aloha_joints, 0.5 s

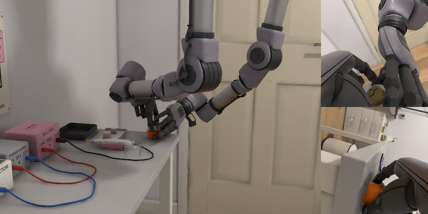R joints 1 -8 48 -111 75 -21, 352 72 17, 55 73 -41, -79 62 4, 68, tips 20 36 125, 24 86 126, 5 153 102, -20 145 97, -43 116 92. L joints -9 3 89 -139 69 120, 341 80 45, -17 -12 -98, -60 80 1, 29, tips 14 -16 124, 23 -74 126, 5 -45 62, -12 -43 55, -28 -40 51. Torso joints 639. Base. Camera -679 1114 455, 67 -70 -23, -72 -69 0
[-0.152, 0.056, 1.555, -2.423, 1.208, 2.103, 0.30, 0.014, -0.016, 0.124, 0.023, -0.074, 0.126, 0.005, -0.045, 0.062, -0.012, -0.043, 0.055, -0.028, -0.040, 0.051, 0.025, -0.134, 0.838, -1.935, 1.314, -0.367, 0.71, 0.020, 0.036, 0.125, 0.024, 0.086, 0.126, 0.005, 0.153, 0.102, -0.020, 0.145, 0.097, -0.043, 0.116, 0.092, 0.639, 0.000, 0.000, 0.000]

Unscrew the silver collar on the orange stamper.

[0.193, -0.052, 1.194, -2.685, 1.839, 1.216, 0.32, 0.015, -0.015, 0.124, 0.024, -0.078, 0.126, 0.005, -0.043, 0.074, -0.012, -0.040, 0.064, -0.027, -0.038, 0.058, 0.024, -0.135, 0.838, -1.936, 1.312, -0.366, 0.55, 0.022, 0.055, 0.119, 0.022, 0.066, 0.124, 0.005, 0.152, 0.102, -0.020, 0.145, 0.097, -0.043, 0.117, 0.091, 0.639, 0.000, 0.000, 0.000]
